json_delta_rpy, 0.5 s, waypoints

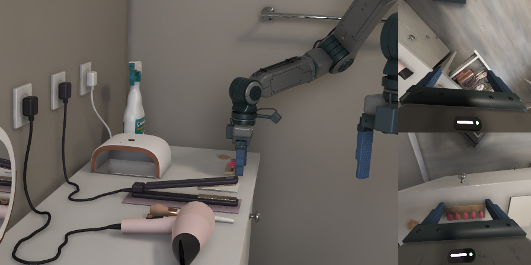R 359 -511 21, 0 0 -100, 71 70 0, 99. L 724 239 233, 0 0 -100, 0 100 0, 110. Camera 1534 801 499, -60 -77 -22, -79 61 5

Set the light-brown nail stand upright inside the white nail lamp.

{"right": {"position": {"x": 126.1, "y": -30.4, "z": 63.1}, "rotation": {"roll": 0.3, "pitch": -0.3, "yaw": -33.2}, "grip": 0.87}, "left": {"position": {"x": 0.0, "y": 0.1, "z": -0.1}, "rotation": {"roll": -0.1, "pitch": -0.1, "yaw": 0.0}}}
